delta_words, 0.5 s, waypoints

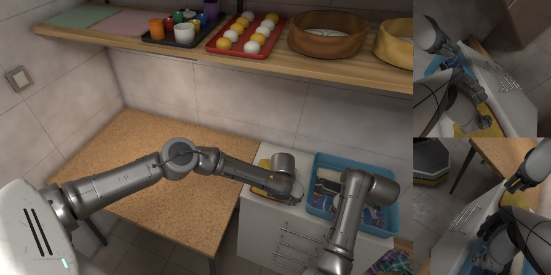R 463 868 450, 45 89 -1, -80 41 45, 34, tips 15 26 134, 25 76 135, 7 76 135, -11 43 71. L 244 868 548, -26 89 37, -88 -38 29, 33, tips 15 -26 134, 26 -75 136, 7 -75 136, -11 -43 71. Base. Camera 1806, -4 69 72, 100 5 0

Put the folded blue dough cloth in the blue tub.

R right 3 down 2 tipaway 0t500499500i500499500m500501500r500501500 L right 2 down 1 tipaway 0 open 1t500500500i500500500m500500500r500500499
